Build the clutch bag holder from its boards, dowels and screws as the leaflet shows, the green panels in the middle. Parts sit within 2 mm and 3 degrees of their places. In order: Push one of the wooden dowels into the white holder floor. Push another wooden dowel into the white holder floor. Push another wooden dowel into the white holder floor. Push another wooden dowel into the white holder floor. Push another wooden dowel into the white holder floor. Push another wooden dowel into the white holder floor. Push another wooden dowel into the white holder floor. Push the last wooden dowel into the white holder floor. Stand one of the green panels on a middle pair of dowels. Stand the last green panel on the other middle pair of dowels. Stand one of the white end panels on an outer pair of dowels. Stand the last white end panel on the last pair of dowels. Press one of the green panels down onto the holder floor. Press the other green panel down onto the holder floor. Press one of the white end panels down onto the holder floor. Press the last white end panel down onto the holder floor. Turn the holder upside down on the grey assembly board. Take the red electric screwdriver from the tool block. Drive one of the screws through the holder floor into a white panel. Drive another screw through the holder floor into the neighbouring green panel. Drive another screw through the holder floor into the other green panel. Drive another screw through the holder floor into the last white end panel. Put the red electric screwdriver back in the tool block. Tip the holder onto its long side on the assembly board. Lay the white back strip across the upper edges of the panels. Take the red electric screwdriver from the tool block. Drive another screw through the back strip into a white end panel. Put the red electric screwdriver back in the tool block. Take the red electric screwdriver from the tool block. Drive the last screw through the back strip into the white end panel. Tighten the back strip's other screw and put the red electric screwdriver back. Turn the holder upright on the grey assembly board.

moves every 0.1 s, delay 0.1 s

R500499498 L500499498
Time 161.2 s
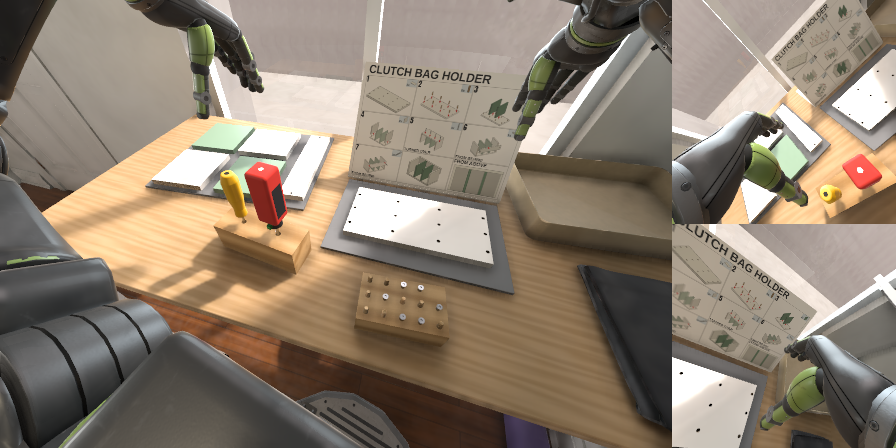C548 R582548354500600500546500589096t515488623i521606624m504606625r487607622l472604602e601534270 L463539353501600500453500412096t515512623i521394624m504394625r487393622l472396602e396537308 E527547

E492497
E470490
R501499499 L501498499 E440480
E407470
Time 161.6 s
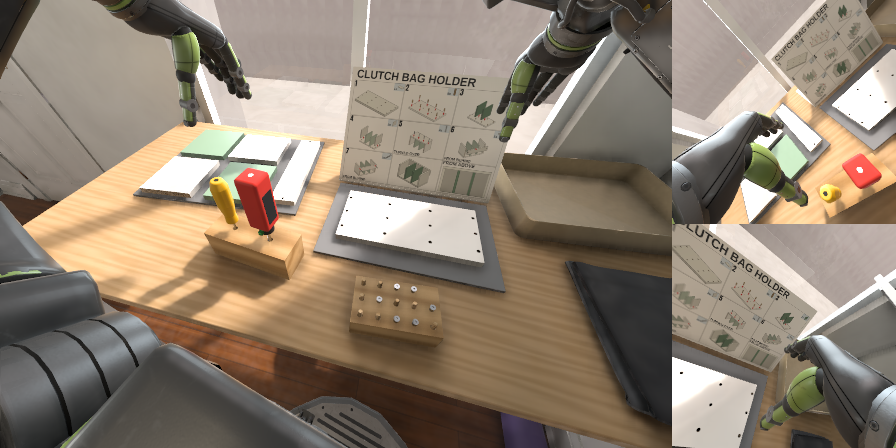C546 R573549359500600500540500592096t515488623i521606624m504606625r487607622l472604602e598534276 L454539350501600500459500409096t515512623i521394624m504394625r487393622l472396602e391538301 E523546

E379461
E360454
E352451
E356453
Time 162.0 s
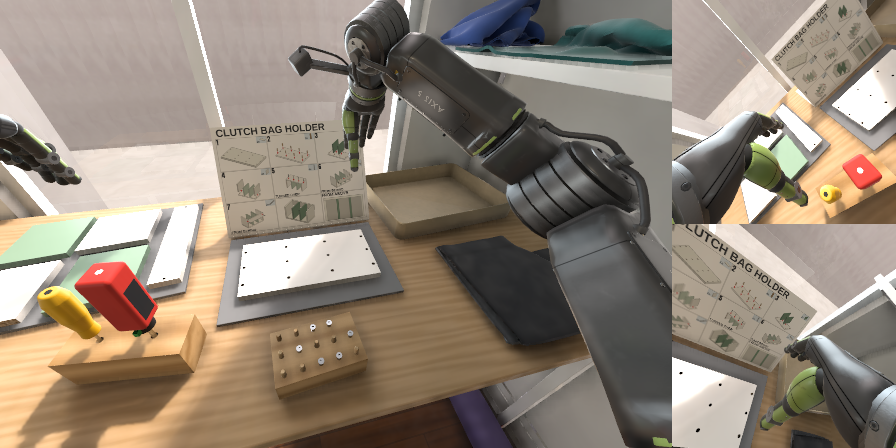C537 R500552376500600500489500599096t515488623i521606624m504606625r487607622l472604602e562538316 L401543308501600500510500400096t515512623i521394624m504394625r487393622l472396602e371541234 E494536

E371458
E395466
E428476
hold
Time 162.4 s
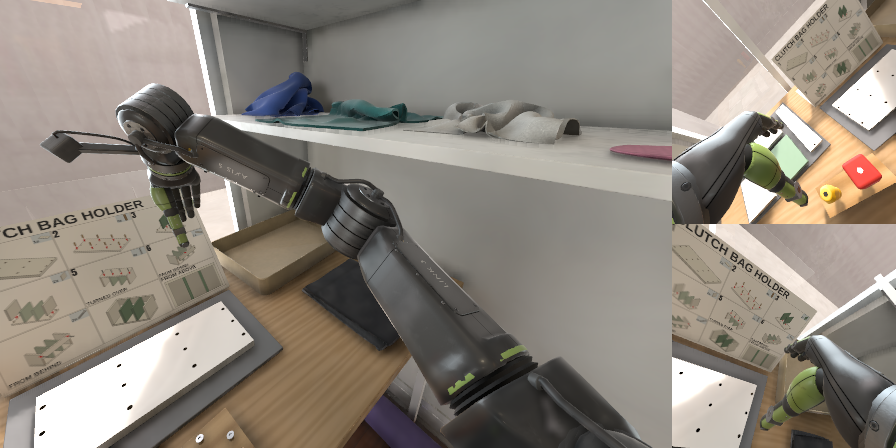C526 R420556349500600500436500577096t515488623i521606624m504606625r487607622l472604602e505542333 L374547239500600500563500422096t515512623i521394624m504394625r487393622l472396602e389545161 E460525

hold
hold
hold
hold
hold
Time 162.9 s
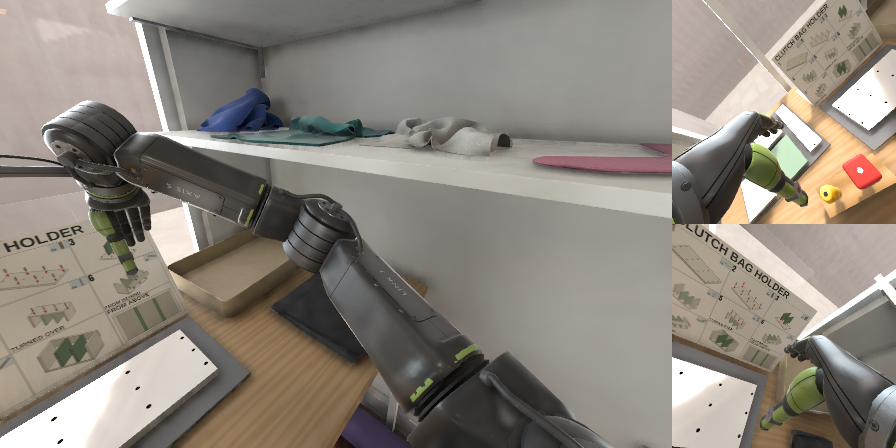C524 R413557344500600500432500573096t515488623i521606624m504606625r487607622l472604602e499542333 L374547231500600500567500426096t515512623i521394624m504394625r487393622l472396602e393546154 E457524

hold
E507504
E529516
E561533
E593550
E615561
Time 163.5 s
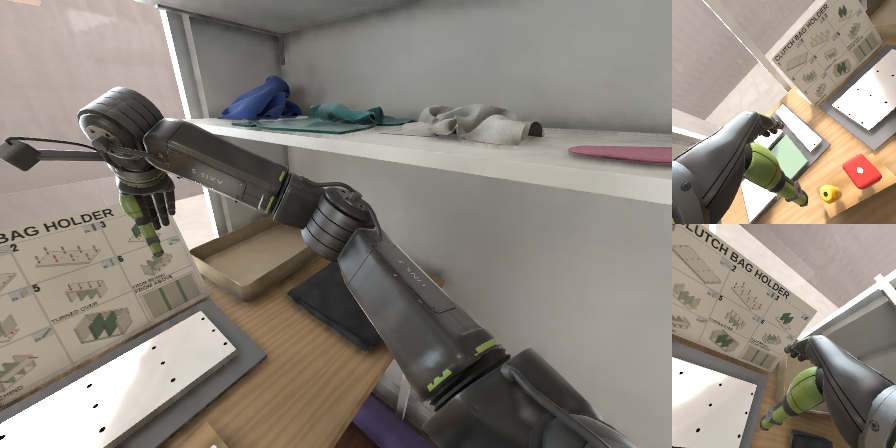C529 R432555357500600500444500583096t515488623i521606624m504606625r487607622l472604602e515541333 L376545251501600500555500416096t515512623i521394624m504394625r487393622l472396602e383544172 E466529

E620564
E607557
E578542
hold
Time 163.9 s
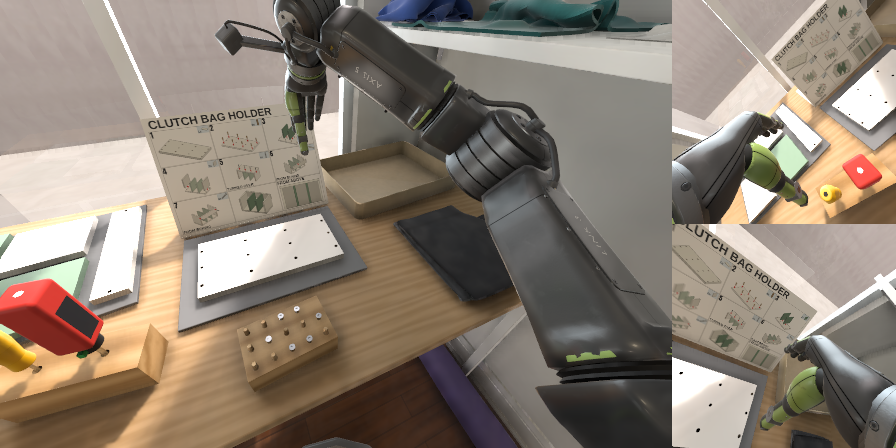C544 R501549377500600500490500599096t515488623i521606624m504606625r487607622l472604602e563535316 L402540310501600500509500400096t515512623i521394624m504394625r487393622l472396602e371538237 E494544

hold
hold
hold
hold
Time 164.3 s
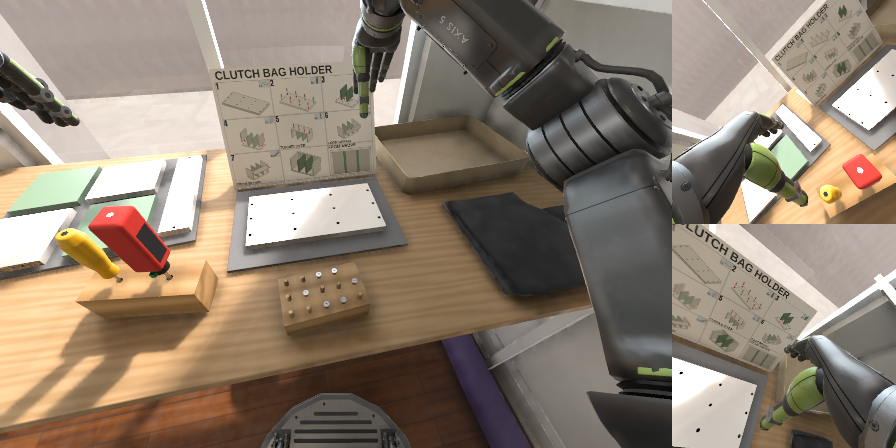C548 R516548377500600500500500600096t515488623i521606624m504606625r487607622l472604602e572534310 L411539321501600500499500400096t515512623i521394624m504394625r487393622l472396602e373537251 E500547

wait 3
R499499499500500501500
R496500499500500503500
R493501498500499506500
R490502498499499509500e503502500
R487503498498500511500e502501500
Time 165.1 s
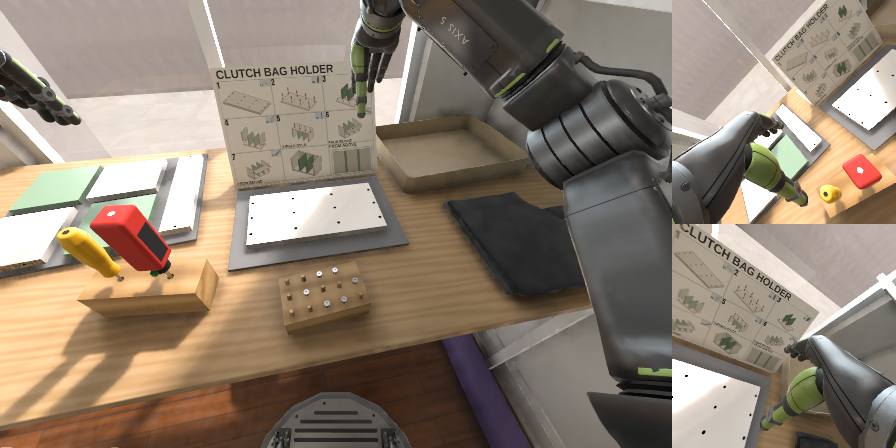C548 R513549377494600500499500600096t515488623i521606624m504606625r487607622l472604602e572535310 L411539321501600500499500400096t515512623i521394624m504394625r487393622l472396602e373537251 E500547

R483503497498500513500e503502500
R479504495497499516500e505504500
R476502494496500519500e505505500
R474501492495501522500e505506501
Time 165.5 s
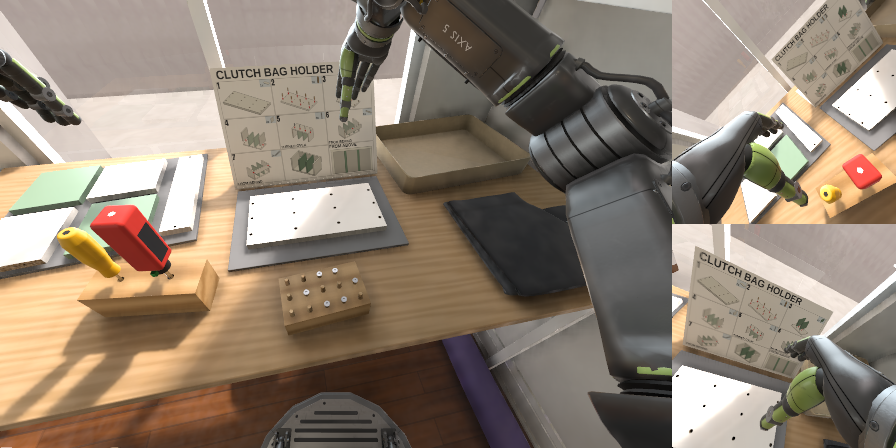C548 R504551375473596495498504600096t515488623i521606624m504606625r487607622l472604602e574536310 L411539321501600500499500400096t515512623i521394624m504394625r487393622l472396602e373537251 E500547

R472498490493501524500e505507501
R472496489491502526500e507507500
R472493488488503529500e508508500
R472489487485503531500e507509500
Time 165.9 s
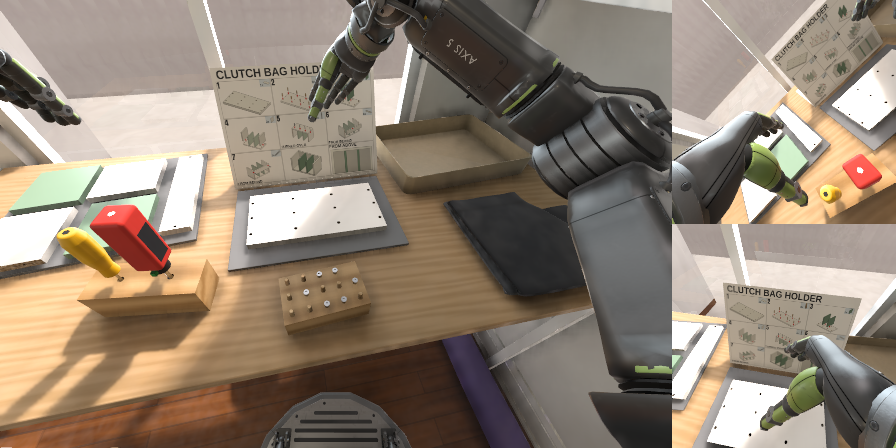C548 R491550372444582487497513599096t515488623i521606624m504606625r487607622l472604602e576539310 L411539321501600500499500400096t515512623i521394624m504394625r487393622l472396602e373537251 E500547

R474484486482504533500e509509499
R477481487479506534500e509510499
R482477489476507536500e510510499
R488474493472508537500e511511498
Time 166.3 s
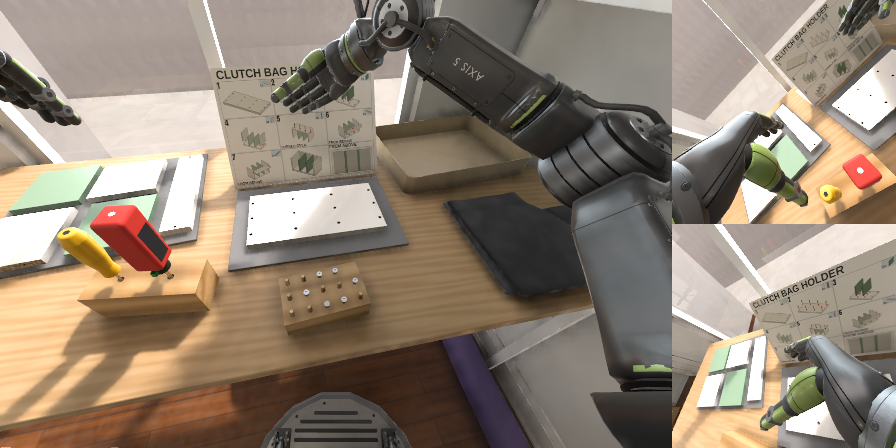C548 R477541365409533475490541591096t515488623i521606624m504606625r487607622l472604602e581543310 L411539321501600500499500400096t515512623i521394624m504394625r487393622l472396602e373537251 E500547

R494472497469508537500e510510498
R499474501468508536500e509510498
R503476505469509535500e508507498
R507480507469509534500e509505497
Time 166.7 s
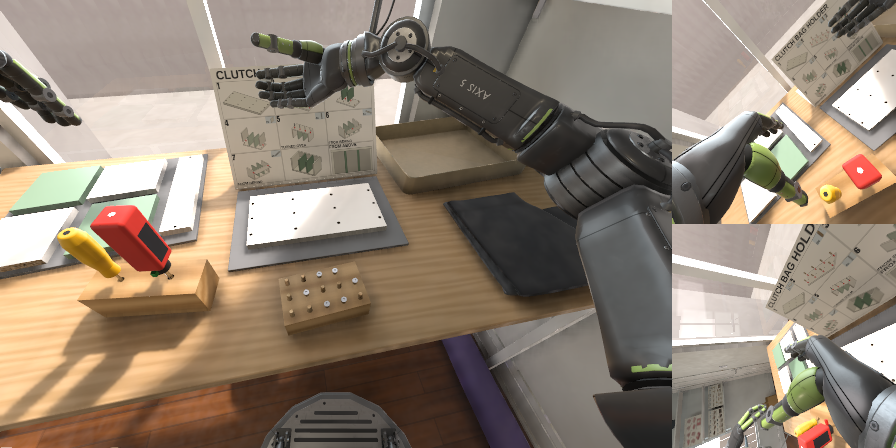C548 R474527365405470487469568567096t515488623i521606624m504606625r487607622l472604602e585547309 L411539321501600500499500400096t515512623i521394624m504394625r487393622l472396602e372537251 E500547

R512484511466509534500e507504498
R514487515461508534500
R512489518459506532500
R508490519459503530500
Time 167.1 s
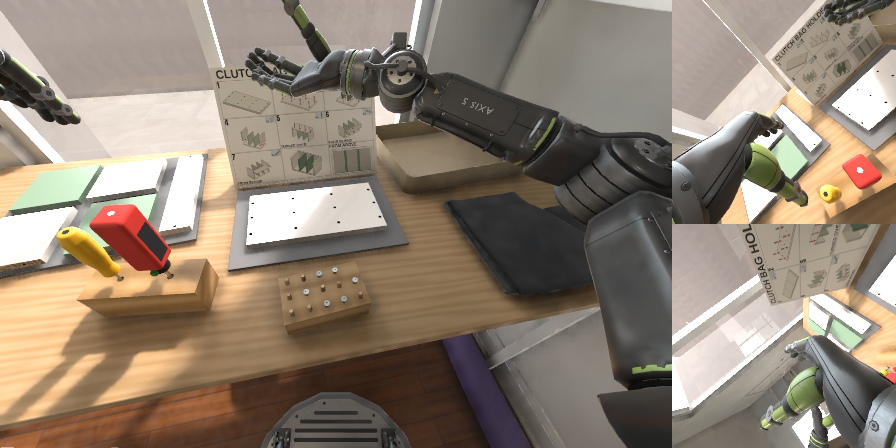C548 R479519373433431527439572533096t515488623i521606624m504606625r487607622l472604602e587547308 L411539321501600500499500400096t515512623i521394624m504394625r487393622l472396602e372537251 E500547

R505491519459501528500
R505496519459502527500
R504502518459502527500e491491502
R504508516458503527500e491493502
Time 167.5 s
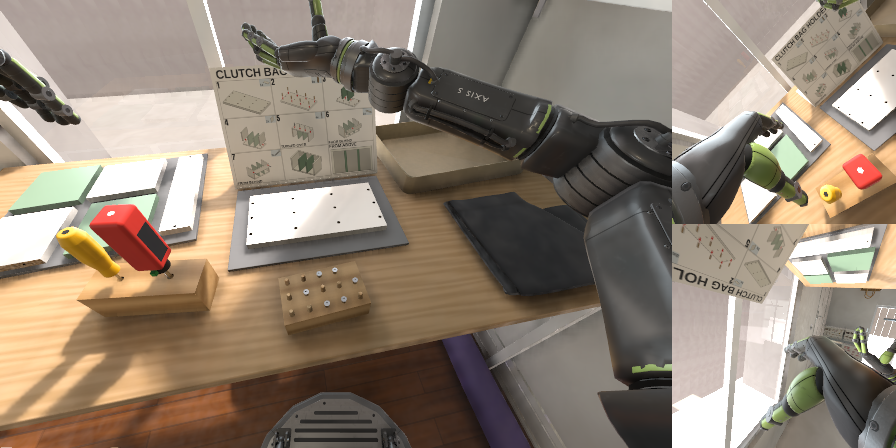C548 R482517384464440571412548496096t515488623i521606624m504606625r487607622l472604602e584543309 L411539321501600500499500400096t515512623i521394624m504394625r487393622l472396602e373537251 E500547

R503513514458504526500
R502517510458504525500
R501520507458505525500
R499523503458506524500
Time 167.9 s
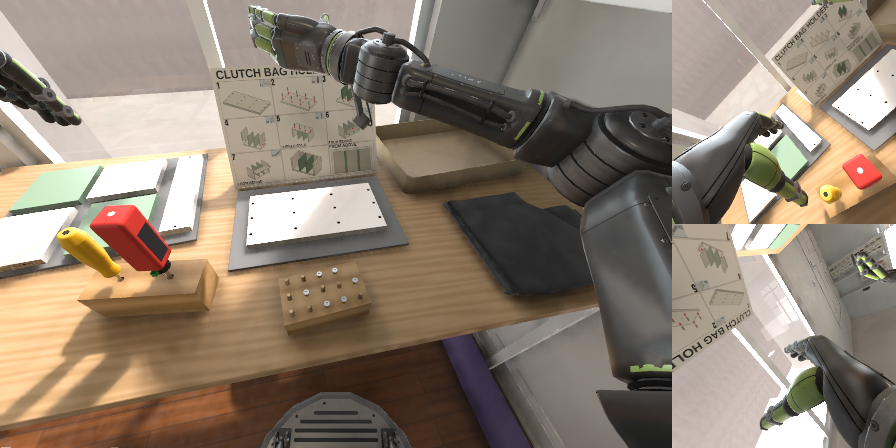C548 R484526391484486598401503484096t515488623i521606624m504606625r487607622l472604602e580539309 L411539321501600500499500400096t515512623i521394624m504394625r487393622l472396602e373537251 E500547

R497525498459507523500e490489500
R497525493459508522500e492488499
R496526489460509520500e491488499
R494525485461510519500e491489499
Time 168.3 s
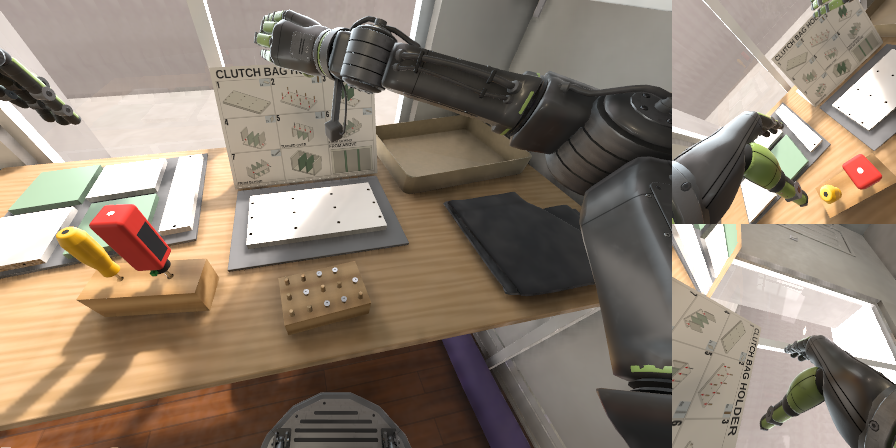C548 R483540390490543590407465507096t515488623i521606624m504606625r487607622l472604602e577534309 L411539321501600500499500400096t515512623i521394624m504394625r487393622l472396602e373537251 E500547

R493524481461510518500e491490499
R493521477462510516500e491490499
R494519475463512514500e491491499
R499513477465516512500e492492499
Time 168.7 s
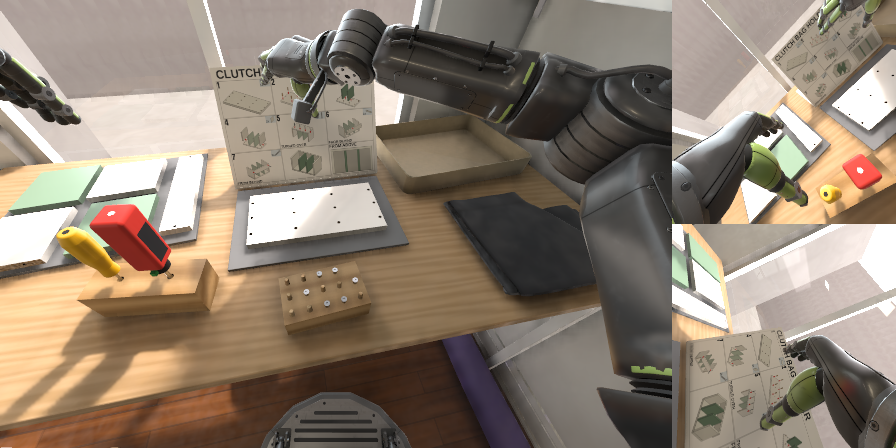C548 R479552380485583553422457545096t515488623i521606624m504606625r487607622l472604602e573530309 L411539321501600500499500400096t515512623i521394624m504394625r487393622l472396602e373537251 E500547

R511503488474518507500e493497501
R522493501484519501500e496502501
R529490508490519498500e496506503
R530490508492518497500e497506502
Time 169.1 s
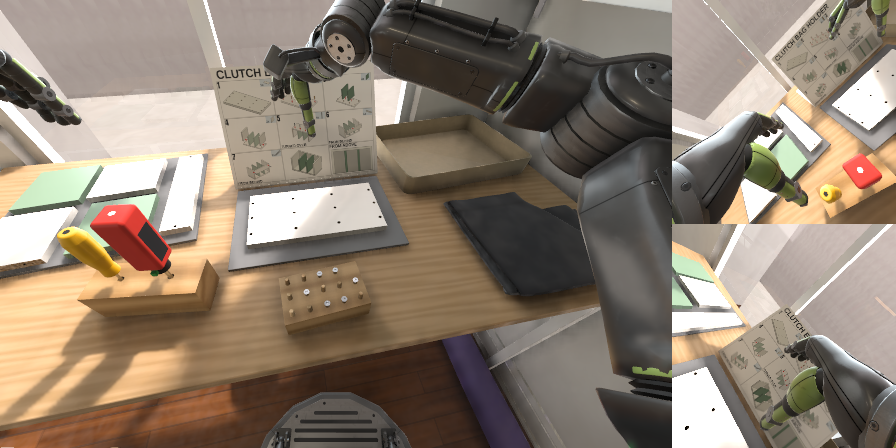C548 R483554376486595527440470574096t515488623i521606624m504606625r487607622l472604602e572529309 L411539321501600500499500400096t515512623i521394624m504394625r487393622l472396602e373537251 E500547

R530491507493518498500e497506502
R529492504493517498500e497505502
R529494502493516498500e497505502
R527494501494516499500e497504502
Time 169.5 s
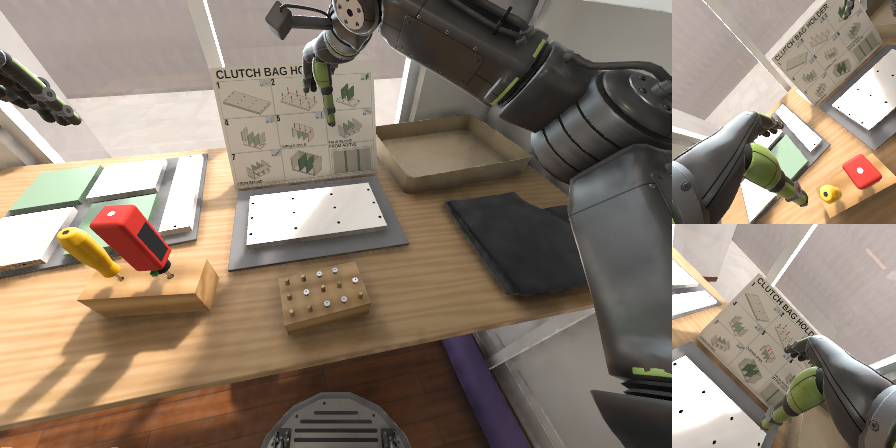C548 R498550379496599516464483592096t515488623i521606624m504606625r487607622l472604602e571533310 L411539321501600500499500400096t515512623i521394624m504394625r487393622l472396602e373537251 E500547

R525496500494515499500e498504501
R523496499494513499500e497503501
R521497498494511499500e497503501
R518497497495510499500e499502500
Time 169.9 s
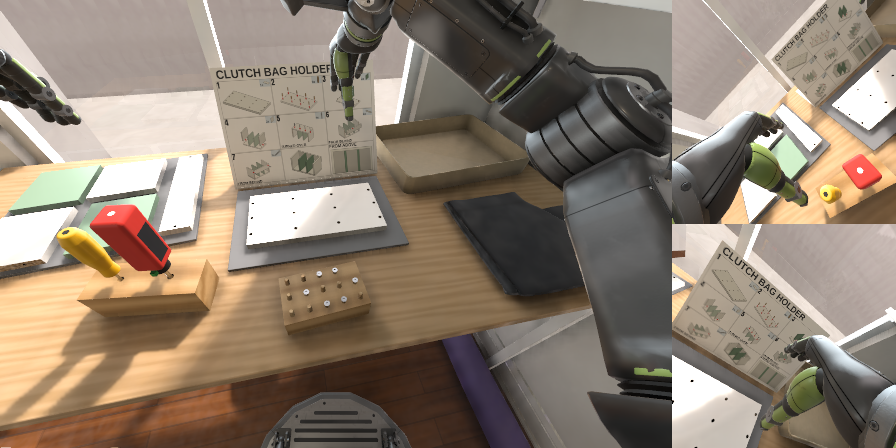C548 R508549378499600507485493599096t515488623i521606624m504606625r487607622l472604602e571534310 L411539321501600500499500400096t515512623i521394624m504394625r487393622l472396602e373537251 E500547

R515498497496509499500e499502500
R513499497497507500500e498502502
R510499498497505500500e498502501
R508498498498504500500e499500500
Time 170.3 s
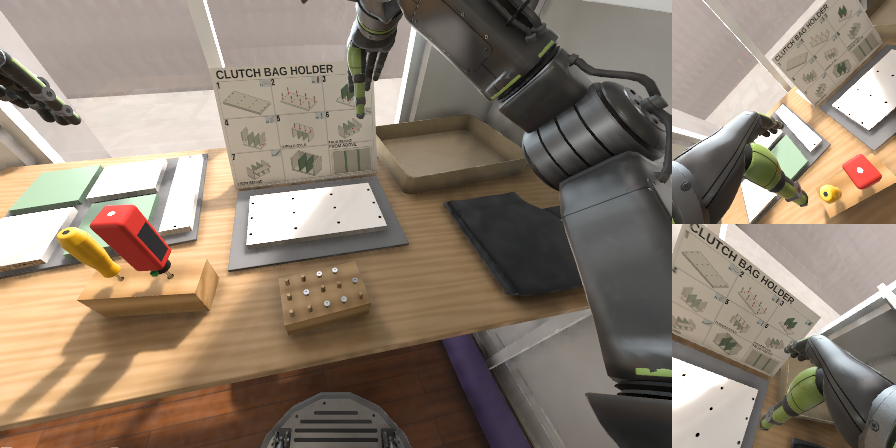C548 R515549377500600502497498600096t515488623i521606624m504606625r487607622l472604602e571535311 L411539321501600500499500400096t515512623i521394624m504394625r487393622l472396602e373537251 E500547

Re497500501
R502498498500501500500
hold
hold
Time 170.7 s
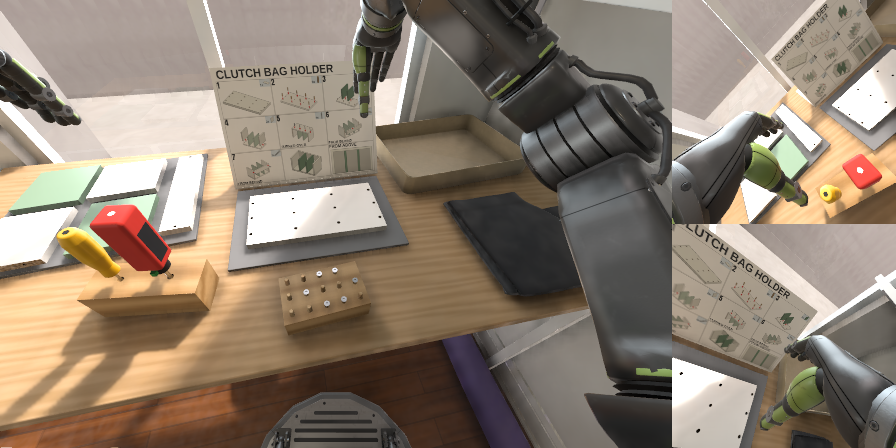C548 R516548377500600500500500600096t515488623i521606624m504606625r487607622l472604602e570536311 L411539321501600500499500400096t515512623i521394624m504394625r487393622l472396602e373537251 E500547

hold
hold
R502499499
R503498498
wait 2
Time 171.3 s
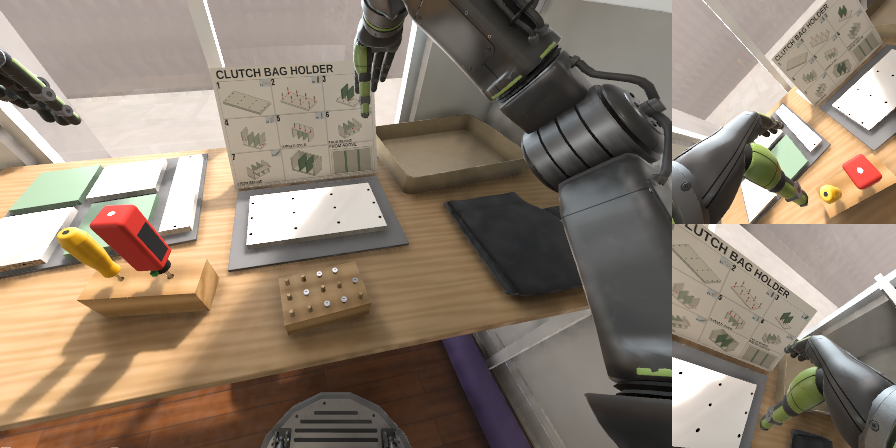C548 R516548377500600500500500600096t515488623i521606624m504606625r487607622l472604602e571536311 L411539321501600500499500400096t515512623i521394624m504394625r487393622l472396602e373537251 E500547

hold
Rm500499500
Ri498500500m500488501r500494501l500499501
Ri496500500m500457488r500467498l502482507
Ri495500500m501443464r502439474l505451500
Rm502458455r502447453l507438474
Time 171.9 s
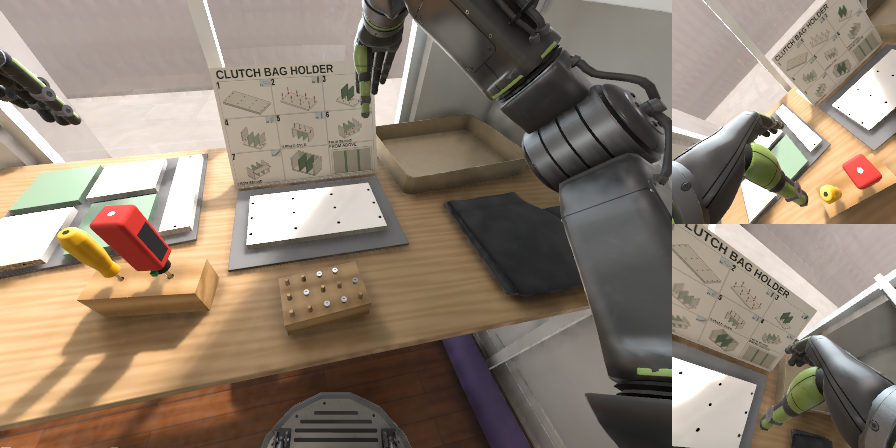C548 R516548377500600500500500600086t515488623i518605624m504573619r487582622l473592608e571536311 L411539321501600500499500400096t515512623i521394624m504394625r487393622l472396602e373537251 E500547

Ri498500500m502482467r504472453l505459452
Rm501496487r501494475l503486463
Rm500498493l500502483
Rm500500496r500500495l500501496
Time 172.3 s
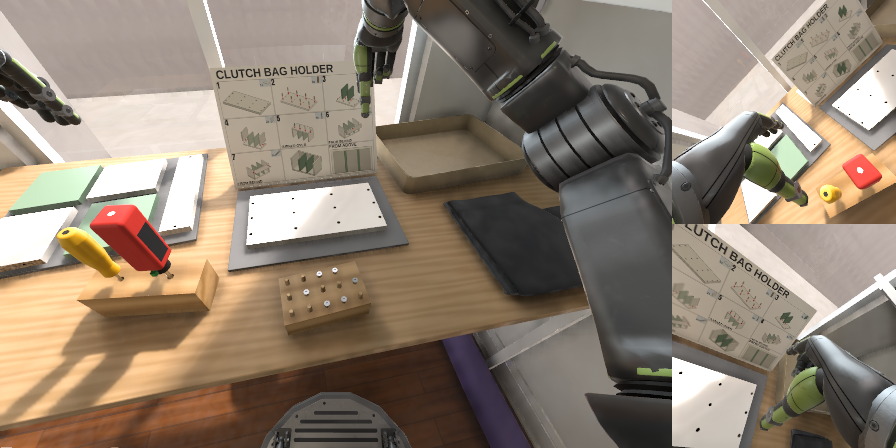C548 R516548377500600500500500600072t515488623i515605624m506544578r490540571l478538564e571536311 L411539321501600500499500400096t515512623i521394624m504394625r487393622l472396602e373537251 E500547

R501502496500498500500t500510501i500490501m500500497l501500497 L504499499
R500509490501495500500t500512502i500489502 L509498498
R500518482501491500500t500513500i500487499 L517498498
R501528473501488500500t500510496i500487491 L524498499
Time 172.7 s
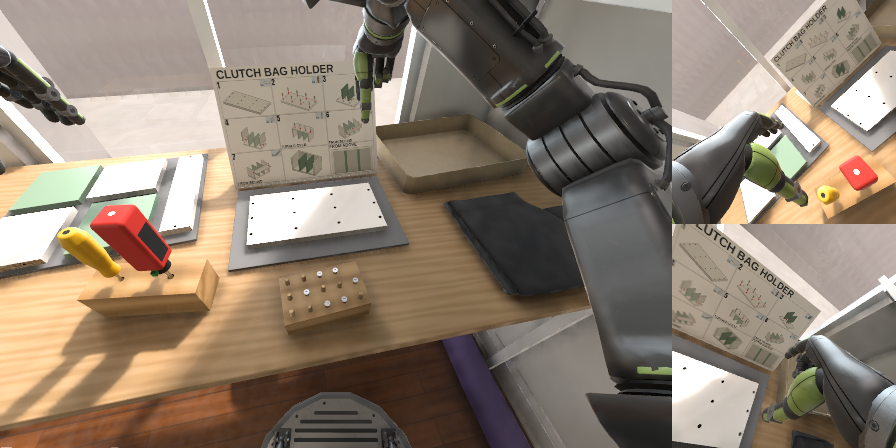C548 R516553373501600501493499600053t515500625i515593625m506543575r490540567l479539560e576540311 L415539321501600500499500400096t515512623i521394624m504394625r487393622l472396602e373536252 E500547

R502533467501487500500t500511489i500487485 L528498499
R503535465501487500500t501512483i501489485 L528498499
R504534465501486501500t501510486i501490491e531524490 L528499499
R505533465501485501500t501512492i501490497 L527499499
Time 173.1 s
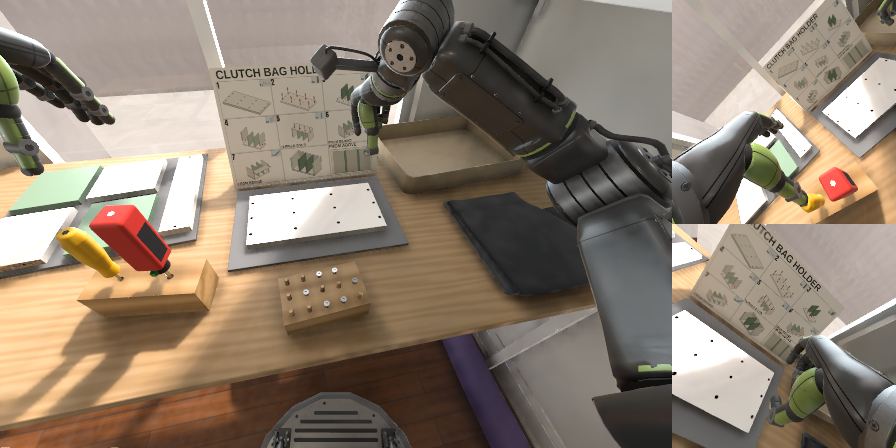C548 R516566360500600504476497597031t517514611i516577609m506543575r490540567l479539560e586549309 L424538321500600500499500400096t515512623i521394624m504394625r487393622l472396602e375532255 E500547

R505528469500486501500t500510498i501488500 L524499499
R504518478500489502500t501511500i501495500 L517499499e504491505
R503510487500492502500i501495500 L509500499e502494501
Rt501505500
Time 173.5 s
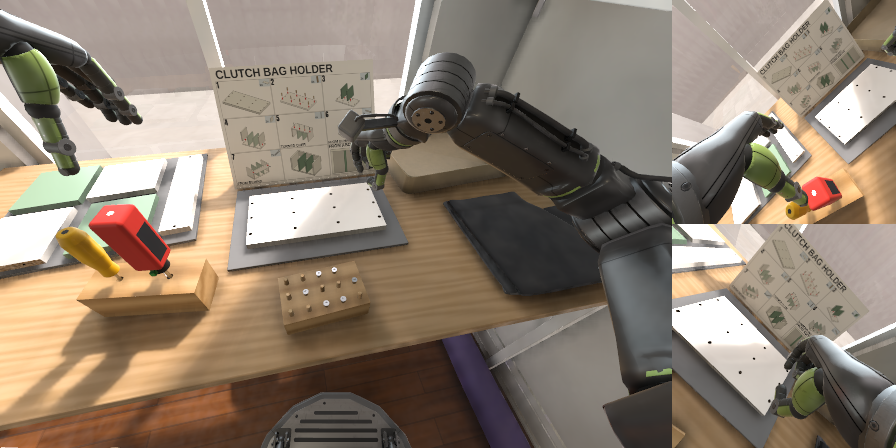C548 R518577349497600505457494590012t517528607i518566608m506543574r490540567l479539560e598559303 L433539321500600500499500400096t515512623i521394624m504394625r487393622l472396602e377528259 E500547

R501500498t500498499i500498499r500501499
Rt500504496i502490495m500500498r500501498l500501498
Rt500501499i500498499m500500499r500501500l500500499 L501499499
Rt500509497i501491497m500500498r500500498l500500498
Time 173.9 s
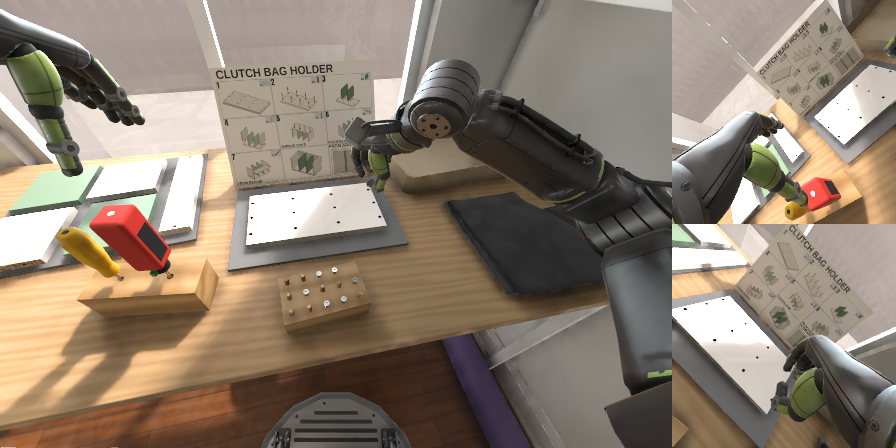C548 R518577349497600504456495590005t518531604i519559605m506543573r490540565l479539559e598559303 L433539321500600500499500400096t515512623i521394624m504394625r487393622l472396602e378527259 E500547

Rt500499502i499504503m500500501r500500501l500500501
Rt500498502 L502498498
Ri499506502
L502498498
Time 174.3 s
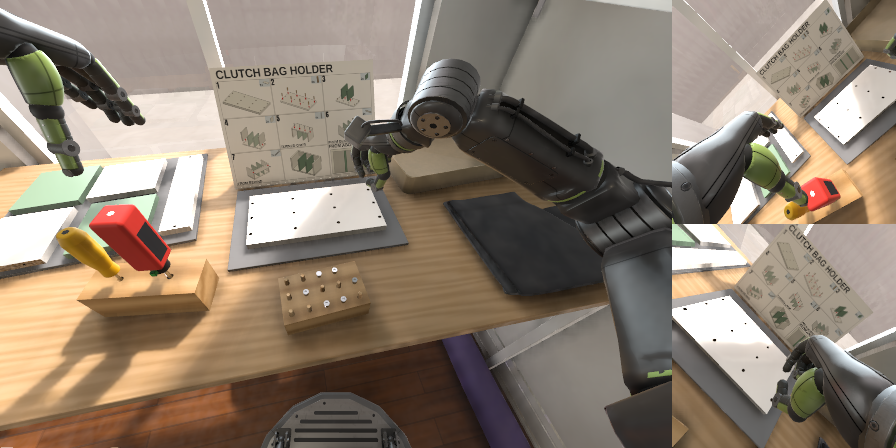C548 R518577349497600504456495590007t518531606i518562608m506543574r490540566l479539560e598559303 L434539321500600500499500400096t515512623i521394624m504394625r487393622l472396602e378527260 E500547

hold
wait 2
B495504503
B484513509
B472523516
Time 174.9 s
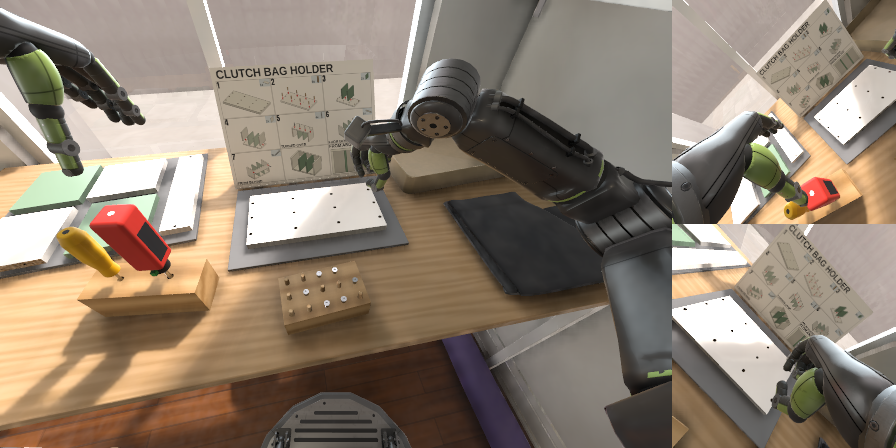C548 R518578348497600504456495590008t518531606i518563608m506543574r490540566l479539560e596559301 L434539320500600499499499400096t515512623i521394624m504394625r487393622l472396602e375527256 E500547

B464531522
B461534524
B462532522
B469526518
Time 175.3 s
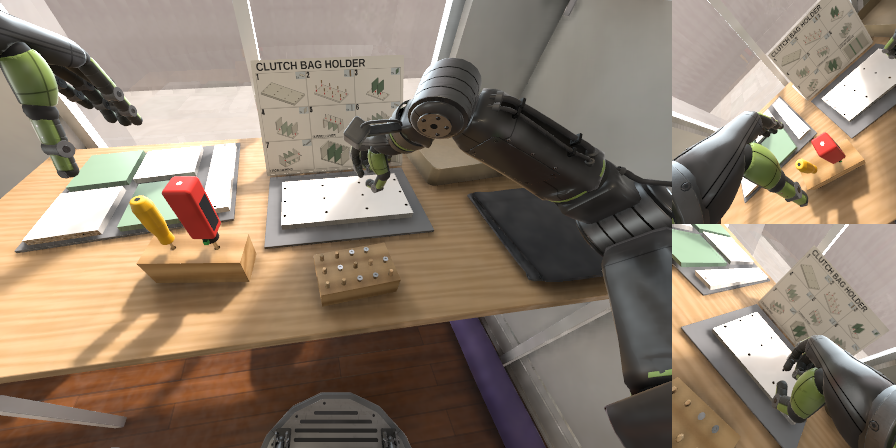C548 R518576348497600505456494590008t518531606i518563608m506543574r490540566l479539560e597559302 L434538320501600500499500400096t515512623i521394624m504394625r487393622l472396602e376527257 E500547

B480516512
B492506505
hold
hold
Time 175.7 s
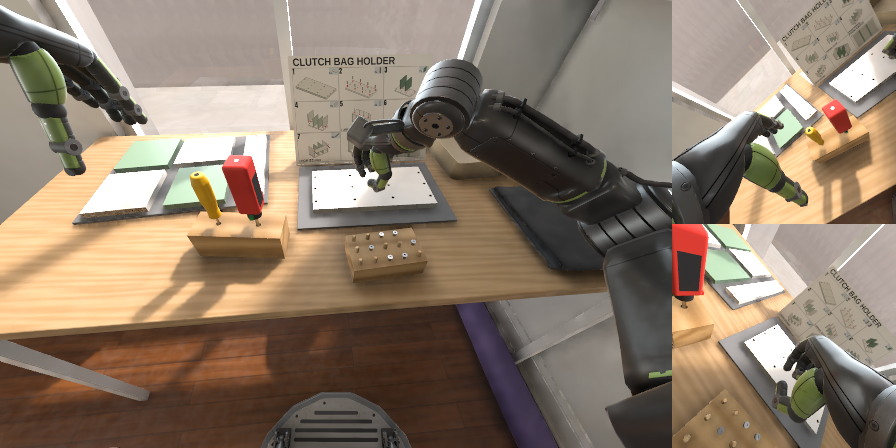C547 R519577349497600505456495590008t518531606i518563608m506543574r490540566l479539560e600559304 L435538321500600500499500400096t515512623i521394624m504394625r487393622l472396602e379527262 E500547

hold
hold
hold
hold
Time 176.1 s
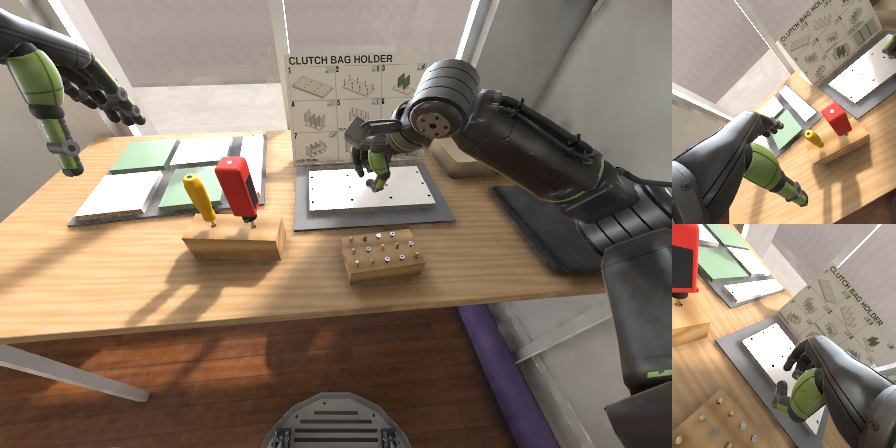C548 R518577349497600504456495590008t518531606i518563608m506543574r490540566l479539560e598559303 L434539320501600500499500400096t515512623i521394624m504394625r487393622l472396602e378527259 E500547

hold
R502501498500499500500
R501507491501496500500
R502515483501492501500
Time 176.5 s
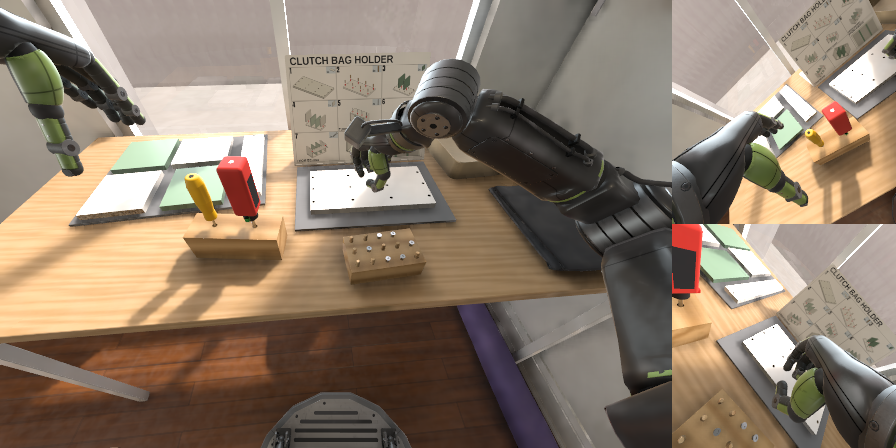C548 R518578348497600505455495589008t518531606i518563608m506543574r490540566l479539560e599560302 L434539320500600500499500400096t515512623i521394624m504394625r487393622l472396602e378527259 E500547

R503525474501489501500
R504531469501487501500 L501498498
R503527472501488501500
R502518480501491500500
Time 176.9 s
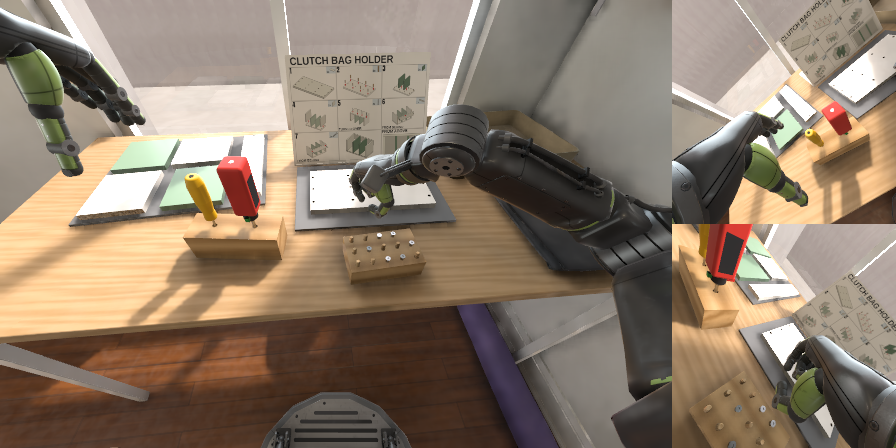C548 R519589337495600506441493580008t518531606i518563608m506543574r490540566l479539560e607568296 L434538320500600500499500400096t515512623i521394624m504394625r487393622l472396602e377527260 E500547

R501509490500495500500
hold
hold
hold
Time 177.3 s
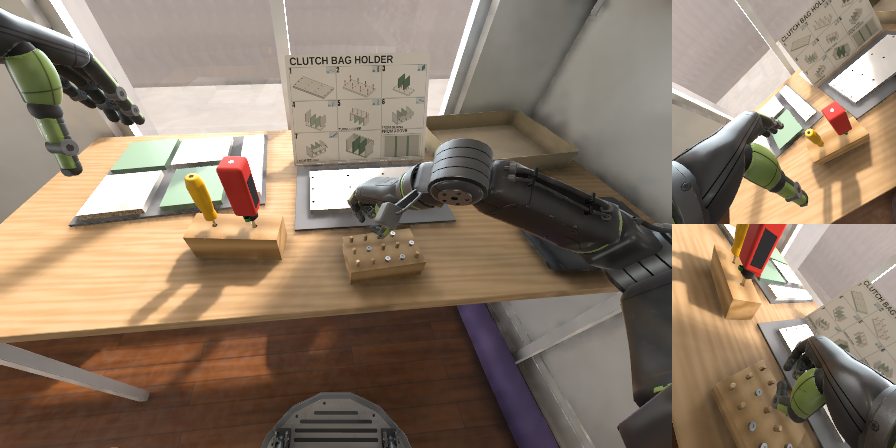C548 R519593333495600506436492576008t518531606i518563608m506543574r490540566l479539560e608570294 L434538320500600500499500400096t515512623i521394624m504394625r487393622l472396602e378527260 E500547

R501499499
hold
R501502500
R500508501 L501499499
R500514502
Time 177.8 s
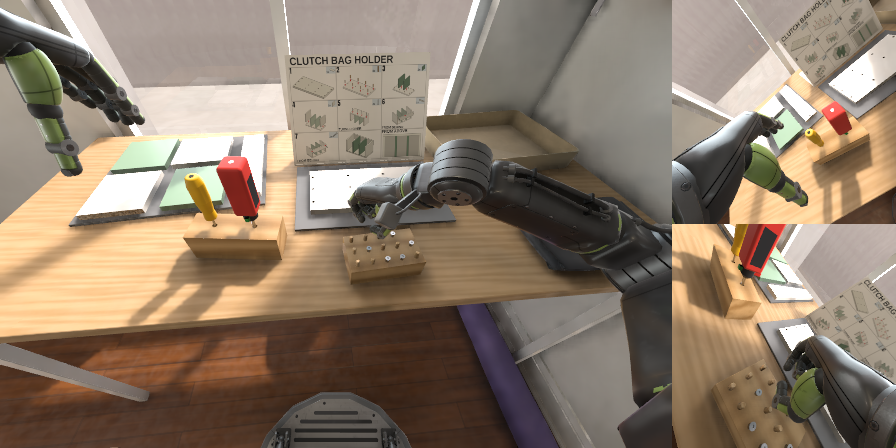C548 R519594334495600506436492576008t518531606i518563608m506543574r490540566l479539560e609570294 L434538320500600500499500400096t515512623i521394624m504394625r487393622l472396602e377527260 E500547

R499519502
R500519502
R500515500
R501509499
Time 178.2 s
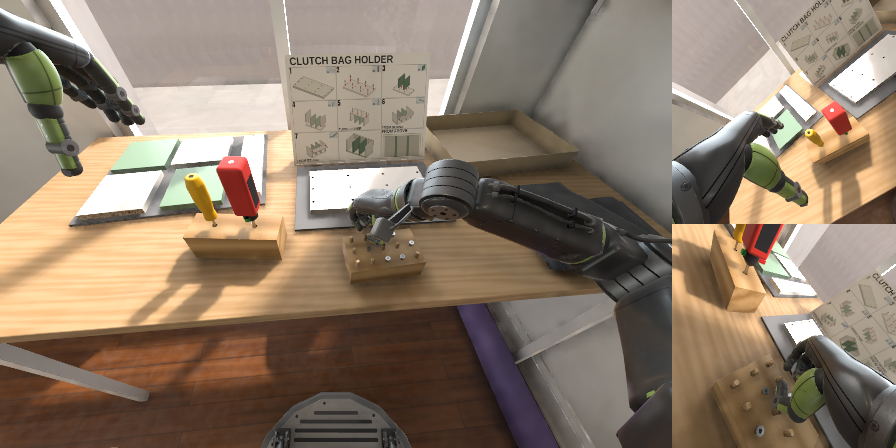C548 R518602335495600506436492576008t518531606i518563608m506543574r490540566l479539560e608575292 L434538320500600500499500400096t515512623i521394624m504394625r487393622l472396602e377527260 E500547

R501504499
hold
hold
hold
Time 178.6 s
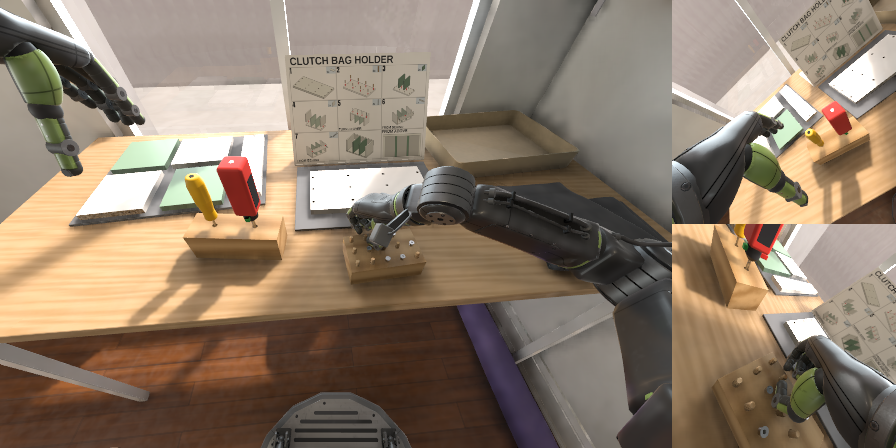C548 R518604335495600506436492576007t518531606i518563608m506543574r490540566l479539560e609575292 L434538320500600500499500400096t515512623i521394624m504394625r487393622l472396602e378527260 E500547

hold
hold
Rt499505500i500495500
hold
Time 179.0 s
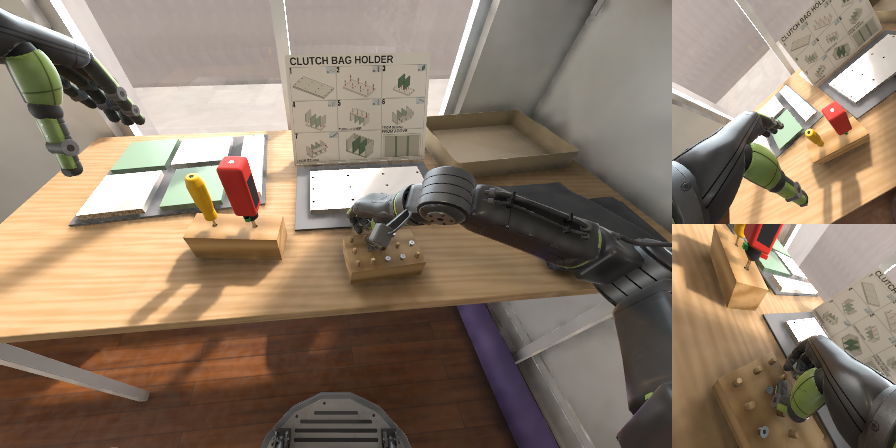C548 R518604335495600506436492576007t518531606i518563608m506543574r490540566l479539560e609575292 L434538320500600500499500400096t515512623i521394624m504394625r487393622l472396602e378527260 E500547

Rt500504500i501495500
Ri500495500
Ri500495500
Rt500497500i501495500
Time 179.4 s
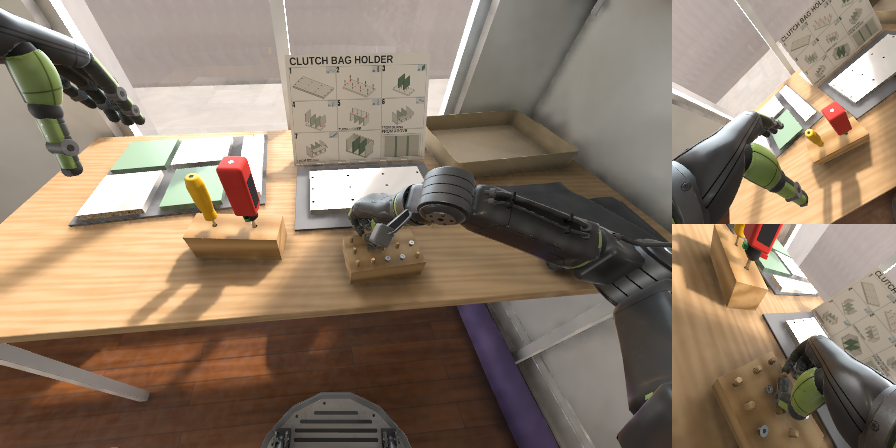C548 R518604335495600506436492576000t518536607i518557608m506543574r490540566l479539560e609575292 L434538320500600500499500400096t515512623i521394624m504394625r487393622l472396602e377527260 E500547

Rt500500499i500498499r500500499l500500499
Rt501504497i501497497m500500497r500500497l500500497
Rt501507496i501496496l501500497
Rm500500497r500500497
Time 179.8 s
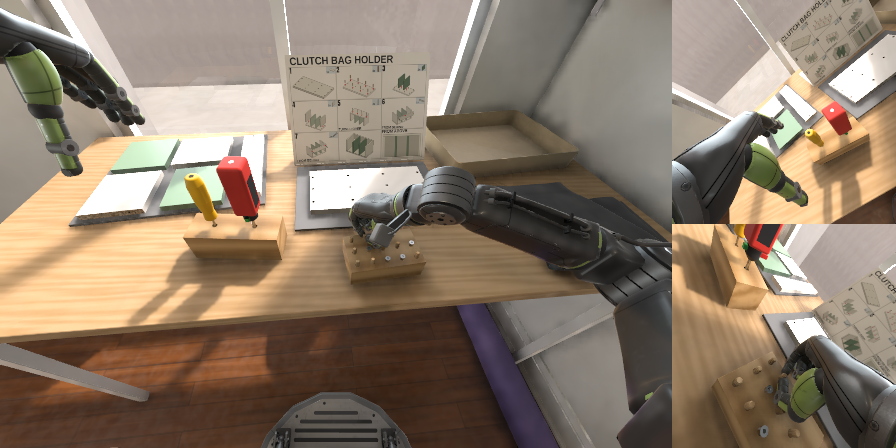C548 R518604335495600506436492576000t518536605i519554607m506543572r490540564l479539557e609575292 L434538320500600500499500400096t515512623i521394624m504394625r487393622l472396602e377527260 E500547

R500493499t501507497i501495498m500500497r500500497l501501498
R500482499m500500497l501501498
R502474502i501494498m500500497r500500497l500500498
R505473507t501507497m500500497l500500498
